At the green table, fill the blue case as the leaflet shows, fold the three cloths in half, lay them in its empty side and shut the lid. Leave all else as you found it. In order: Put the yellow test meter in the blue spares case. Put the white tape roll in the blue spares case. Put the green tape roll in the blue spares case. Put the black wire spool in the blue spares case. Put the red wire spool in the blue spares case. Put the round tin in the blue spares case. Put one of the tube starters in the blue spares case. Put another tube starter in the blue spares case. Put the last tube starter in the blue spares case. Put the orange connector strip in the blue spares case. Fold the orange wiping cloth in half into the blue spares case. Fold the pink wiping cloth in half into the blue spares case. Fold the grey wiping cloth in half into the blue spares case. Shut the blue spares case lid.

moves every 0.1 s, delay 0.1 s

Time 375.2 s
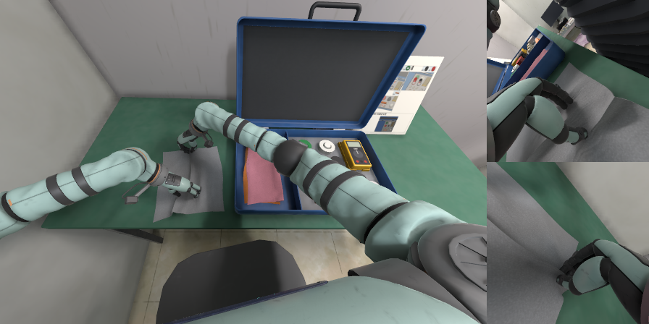C558 R452634344500600500400500498000t514535603i517547604m504547604e533583303 L457634299501600501400501501044t513489604i518433606m504433605e381576253 E488549

L501500500
L501501500
Li499499500m500499500
hold
hold
Lt500499501
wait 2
L501501499t500497500i500503500m500503500
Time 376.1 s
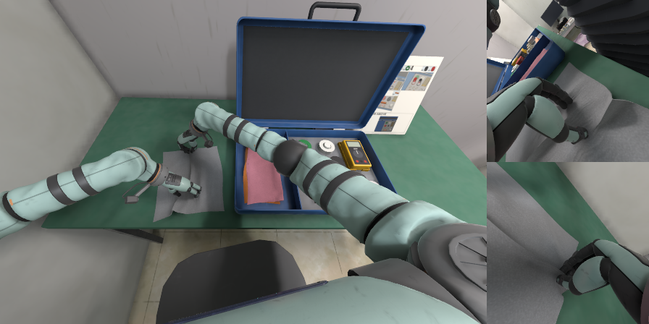C558 R452634345500600500400500498000t514535603i517547604m504546604e533583303 L457634299500600501400500501044t513489605i517432606m504432605e381576254 E488549

Lt500495500i500505500m500505500
hold
Li500506500m500505500
Lm500504500
Lt500495500
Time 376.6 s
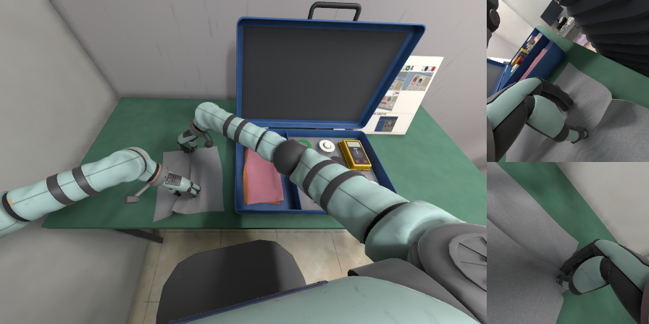C558 R452634344500600500400500498000t514535603i517547604m504546604e533583303 L457634299500600501400500501038t513489605i517437606m504439605e381576253 E488549

L501500499
Lt500495499i500505499
L501501499t500488498i500509498m500504499
Lt501481496i500512497m500506498
hold
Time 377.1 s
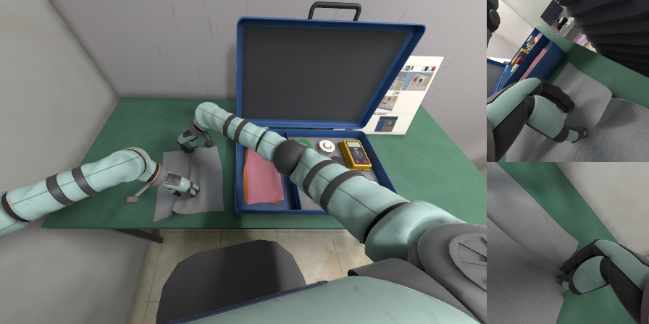C558 R452634344500600500400500498000t514535603i517547604m504546604e533583303 L457634299500600501400500501026t513483604i517446604m504443604e381576253 E488549

Lt501484496i500507498m500505499
L502500500t500495499i500503500m500503500
Lt499510503i500490503m500494502
L501500499i500487503
R501498499 L501499499i501485503m500492502
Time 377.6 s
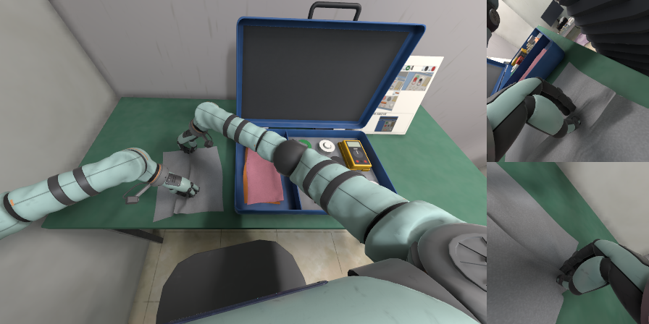C558 R452634344500600500400500498000t514535603i517547604m504546604e533583303 L457634299501600501400501501016t513474603i517447604m504444604e381576253 E488549

Lt500509502i501486502m500494502
Lt500508501i501489501
Lt500507501i500490501m499497501
Lt500507500
Lt500504501i500495500m499498500
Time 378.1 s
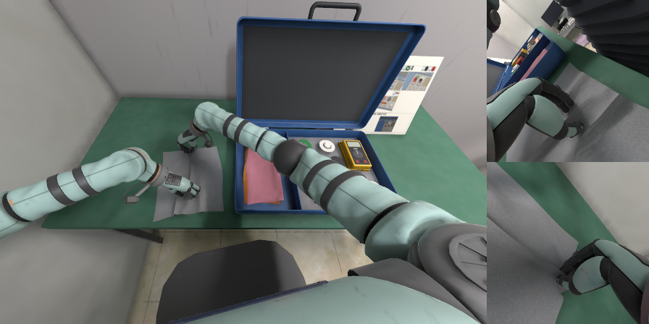C558 R452634344500600500400500498000t514535603i517547604m504546604e533583303 L457634299501600501400501501030t513481604i518437606m503440606e381576253 E488549

Lt500496500i500505500m500505500
L502501500t500495500i500506500
L503501500t500495500m500506500
L503502499t500499499i500508499m500504499
L502502499t500496499i500505499m500502499
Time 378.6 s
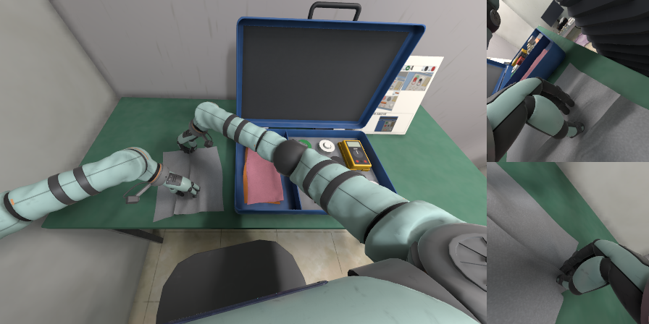C558 R452634344500600500400500498000t514535603i517547604m504546604e533583303 L458633299501600501400501501026t513481605i518440606m503445605e381576254 E488549

L502501499t501488498i500509498m500503499
Lt501482496i499512497m500504499
Lt501484496i499512497m500504499
L500501499t501489496i499510497m501504498
Lt501494498i500506498m501504499
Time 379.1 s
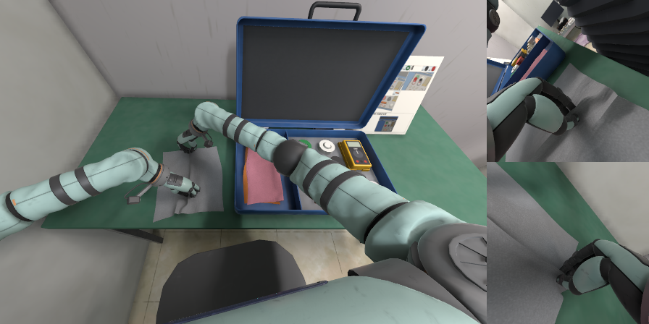C558 R452634344500600500400500498000t514535603i517547604m504546604e533583303 L458634299501600501400501501001t514464601i517452603m503450604e382577254 E488549

Lt500497500
Lt500499500i500502500
Lt500501500m500501500
Lt500502501i500500501m500501501
Lt500504502i500499501m499500501
Lt500499500i500501500m500501500
Lt501492497i500505498m500504499
Lt501490497i500506498
Lm500504499
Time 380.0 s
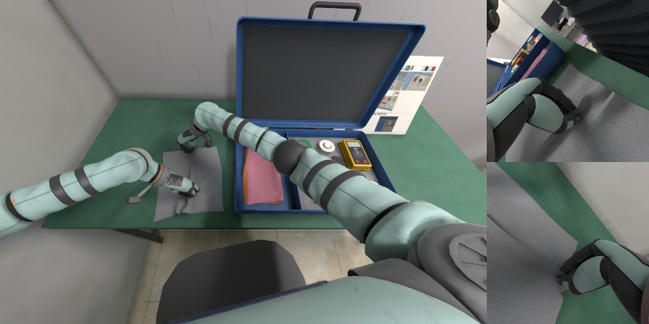C558 R452634344500600500400500498000t514535603i517547604m504546604e533583303 L458634299501600501400501501000t514465602i517453604m504452604e381577254 E488549

Li500506498
Lt501492497i500507498m500504499
hold
Lm500505499
Lt501491496
Li499507497
hold
L500501500t501490496
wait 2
L500500500i500508497
R501498499 L500499500
R501496499 L500498500
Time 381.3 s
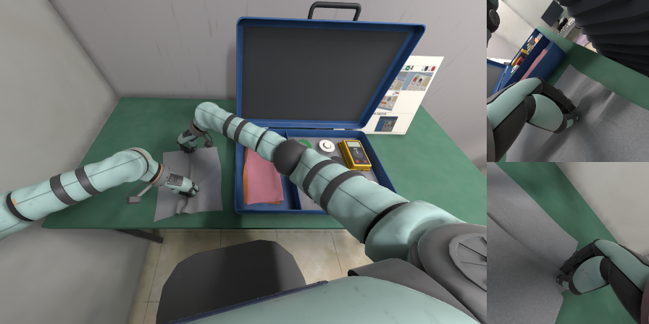C558 R452634344500600500400500498000t514535603i517547604m504546604e533583303 L458634299501600501400501501000t513465602i517453604m504454604e382577254 E488549

R501495499 L500496499500500501500m500504498
R501494499 L501495499
R502494499 L501494499
R502493499 L501493499
R501492499 L501492500499500501500
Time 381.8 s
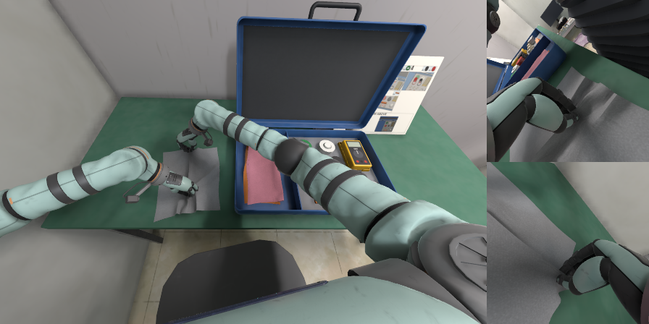C558 R452631344500600501400500498000t514535603i517547604m504546604e534582304 L458632299500600500400500501000t513465602i517454604m503455604e381575254 E488549

R501491499 L501491500
R502490498 L501491499
R503489498 L501490499
R503489499 L500489499
R502489500 L500489499
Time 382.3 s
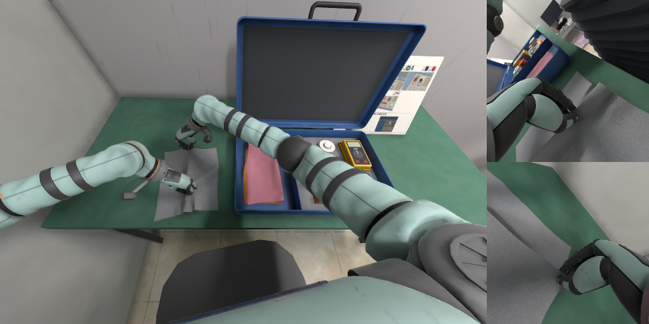C558 R453627344500600500400500498000t514535603i517547604m504546604e536581305 L458627299499600500400499501000t513465602i517454604m503455604e381572255 E488549

R502489499 L501489499
R502490499 L501490499
R502491499 L501491499
R502492499 L501493499
R502494499 L501495500
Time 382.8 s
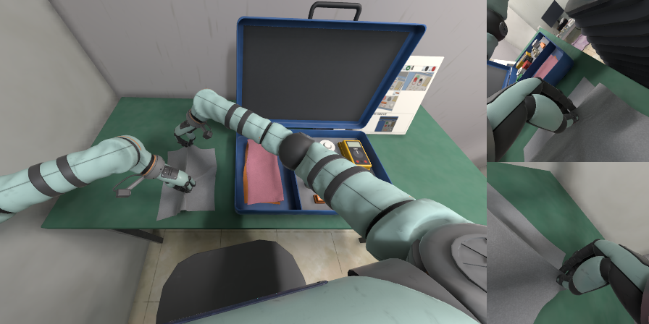C558 R453622344500600500400500498000t514535603i517547604m504546604e537580306 L458623299499600500400499501000t513465602i517454604m503455604e380569255 E488549

hold
L501498499
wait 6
L502498499
hold
hold
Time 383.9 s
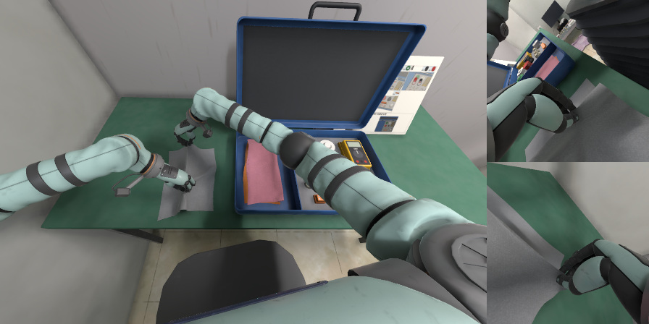C558 R453622344500600500400500498000t514535603i517547604m504546604e537580306 L458622299499600499400499501000t513465602i517454604m503455604e380569256 E488549

hold
R502496499 L501497499
R503493500 L501494499
R503489500 L501489499
R504486500499500500500 L501485500
R505483500 L501483500501501499500
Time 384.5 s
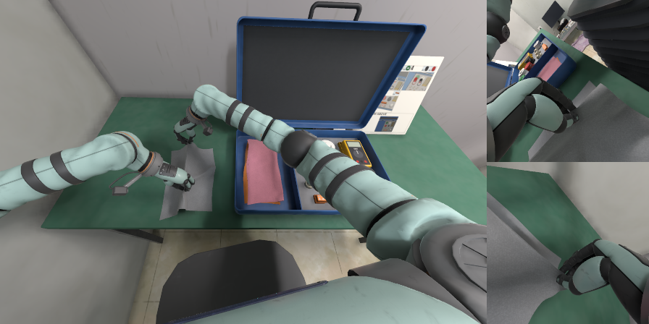C558 R454618345500600500400500498000t514535603i517547604m504546604e538578307 L458618299499600500400499501000t513465602i517454604m503455604e379567256 E488549

R505482501 L501483500
R506483501500501499500 L501483500500500500500
R506483501 L502483501
R506484502 L502484501
R506485502 L502485501
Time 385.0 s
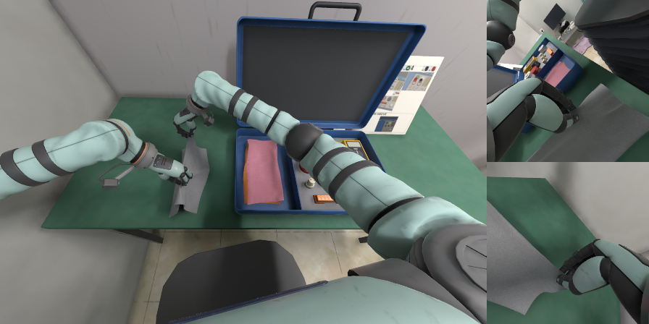C558 R456609346501600500400501499000t514535603i517547604m504546604e540575309 L458610300500600500400500501000t513465602i517454604m503455604e379562257 E488549

R506485502500501500500 L503486502
R506485502 L503486502
R507486502 L503486502
R506487502500501500500 L503487502
R505490501 L503490501
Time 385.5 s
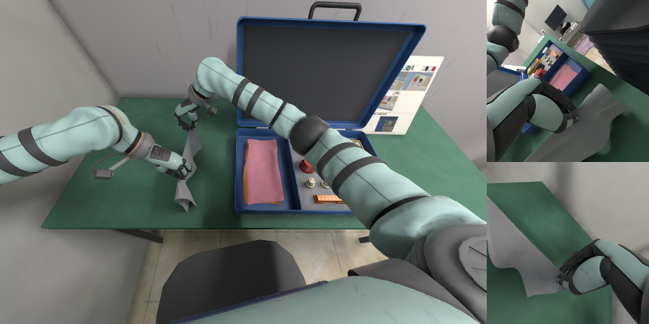C558 R459602347501600499400501501000t514535603i517547604m504546604e543571311 L459603301500600500400500501000t513465602i517454604m503455604e379558259 E488549

R504493500 L502494500
R502496500 L501496499
hold
hold
hold
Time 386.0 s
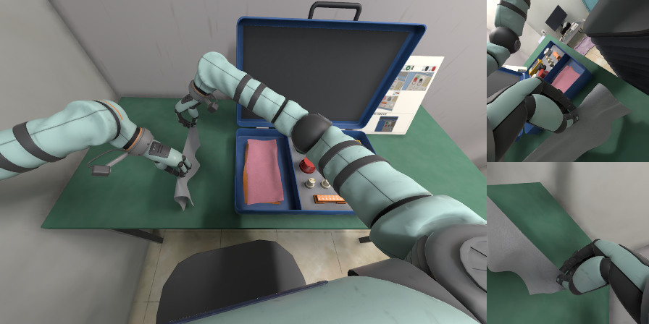C558 R460601348501600499400501501000t514535603i517547604m504546603e543571311 L459601301500600500400500501000t513465602i517454604m503455604e379557259 E488549

hold
hold
hold
hold
hold
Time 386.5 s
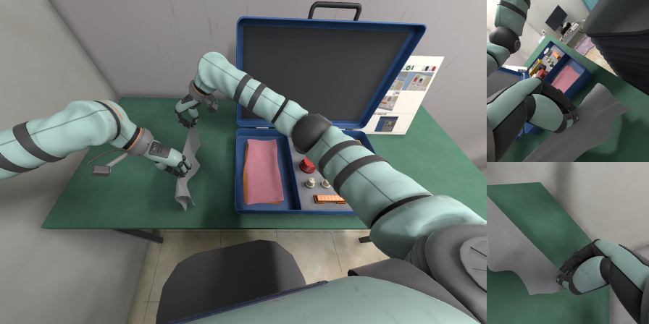C558 R460601348501600499400501501000t514535603i517547604m504546603e543571311 L459601301500600500400500501000t513465602i517454604m503455604e379557259 E488549

hold
R503499500 L503500500
R505500501 L505501501
R509502502 L509502502
R512504503501500501500 L512504504
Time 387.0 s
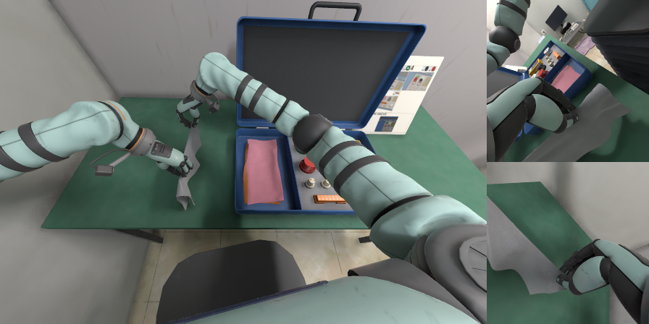C558 R462602349501600499400501501000t514535603i517547604m504546603e545571311 L461602302500600500400500502000t513465602i517454604m503455604e381558261 E488549

R516507505 L515506506
R519509507 L519508506
R520508507 L520509506
R520509506 L520508506
R520508505 L521508505
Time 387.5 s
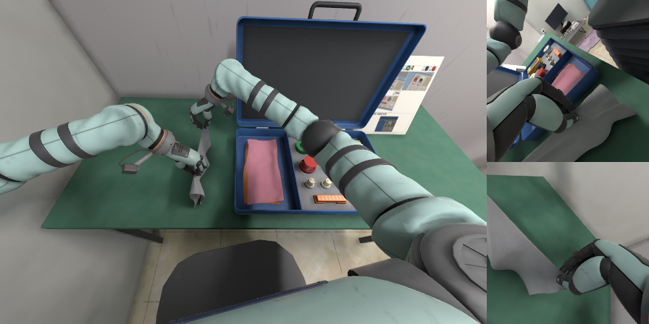C558 R471607352500600500400500501000t514535603i517547604m504546603e552575311 L471607306500600500400500502000t513465602i517454604m503455604e387563268 E488549

R521508504 L521508504
R520508503 L520508503
R520508503 L520508502
R520507503 L520507502
R520506502 L520506502
